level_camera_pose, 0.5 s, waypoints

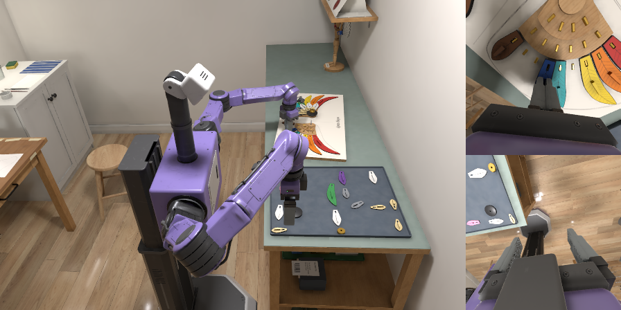R 111 741 742, 0 100 0, -9 0 -100, 94. L 218 1002 1560, 0 100 0, 47 0 -88, 4. Base. Camera 1893, -4 59 81, 100 6 0
R528685435500600500491500400094 L554750640500600500547500412004 B500500500

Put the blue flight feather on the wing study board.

L554752640500600500547500412000
